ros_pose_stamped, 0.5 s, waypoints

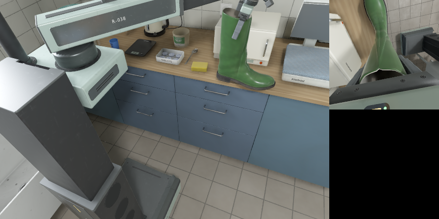R 642 -442 1219, -1 25 -97, -100 -2 0, 85. Camera -414 -598 1758, 60 36 -71, 42 -90 -10
pose: {position: {x: 0.6425, y: -0.4417, z: 1.2188}, orientation: {x: -0.708, y: 0.695, z: 0.090, w: 0.086}}
gripper: {position: 0.0851}

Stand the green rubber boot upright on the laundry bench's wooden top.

pose: {position: {x: 0.7236, y: -0.4172, z: 1.2191}, orientation: {x: -0.702, y: 0.703, z: 0.082, w: 0.084}}
gripper: {position: 0.0755}
